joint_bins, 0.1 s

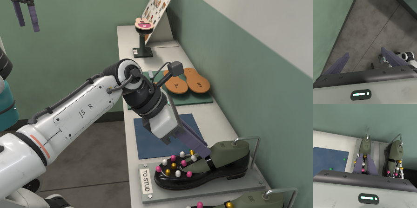R joints 107 124 -102 129 52 -71 50, 321 -617 100, 48 -46 -75, -66 -75 3, 16. L joints -43 124 35 78 116 -83 8, 484 471 139, 0 0 -100, 0 -100 0, 128. Torso joints 281. Camera -99 -832 522, 64 54 -55, 64 -76 0

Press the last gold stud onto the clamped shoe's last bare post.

130 126 138 130 141 115 124 79 128 128 128 128 128 128 128 255 128
